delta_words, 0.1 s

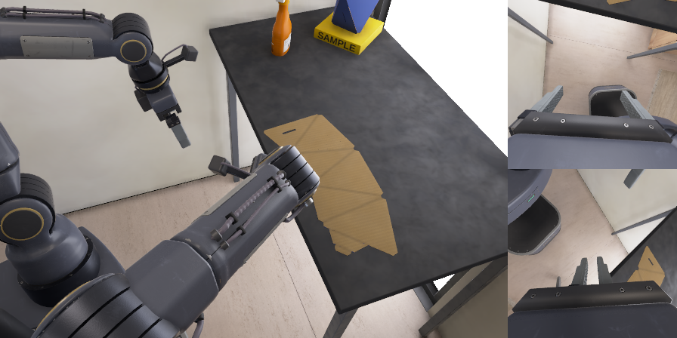R -10 628 430, -26 86 44, 23 -39 89, 17. L -167 620 616, 20 98 5, 40 -4 -91, 110. Base. Camera 1483, 0 78 62, 100 0 0

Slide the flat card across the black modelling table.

R right 6 up 1 near 11 tipaway 5 cw 12 tipleft 7 close 17 L right 35 near 9 tipaway 1 cw 2 tipright 4 B500500500
